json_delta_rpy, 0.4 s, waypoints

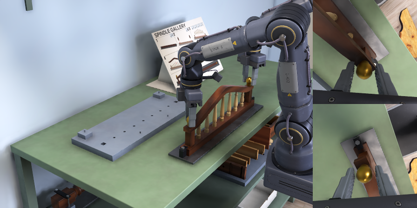R 370 -125 130, 0 0 -100, -95 32 0, 36. L 369 315 129, 0 0 -100, -72 69 0, 36. Base. Camera -262 1312 725, 56 -72 -42, -79 -61 -1

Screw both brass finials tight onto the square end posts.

{"right": {"position": {"x": 0.6, "y": 0.3, "z": 0.1}, "rotation": {"roll": 0.0, "pitch": 0.1, "yaw": 51.0}}, "left": {"position": {"x": 0.4, "y": 0.4, "z": 0.1}, "rotation": {"roll": 0.0, "pitch": 0.1, "yaw": 51.1}}, "base": {"forward": -0.2, "left": -0.1, "turn_left": 0.0}}
